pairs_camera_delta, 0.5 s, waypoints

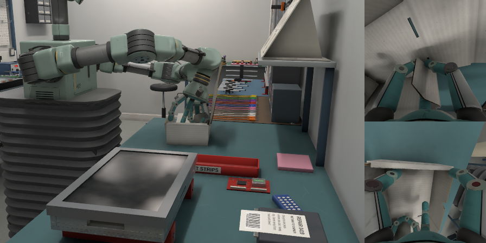R 9 3 1367, -37 93 4, -84 -35 41, 106, tips 0 -61 147, 53 30 147, -53 31 147. L 67 22 1528, 6 99 13, -4 -13 99, 0, tips 0 6 144, 4 -8 145, -7 -6 146. Base. Camera 404, 1 -97 -24

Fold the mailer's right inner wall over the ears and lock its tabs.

R: position x=+2 y=+23 z=+8 rotation rx=-3.3 ry=+2.2 rz=+0.6 grip=+2 thumb thumb_x=+0 thumb_y=-2 thumb_z=-1 index index_x=+0 index_y=+1 index_z=+0 middle middle_x=+0 middle_y=+0 middle_z=+0 | L: position x=-2 y=+20 z=+6 rotation rx=+0.7 ry=-0.4 rz=+1.2 thumb thumb_x=+0 thumb_y=-10 thumb_z=-5 index index_x=-13 index_y=+13 index_z=-9 middle middle_x=+15 middle_y=+11 middle_z=-10 | base forward=+0 left=+0 turn_left=+0.0
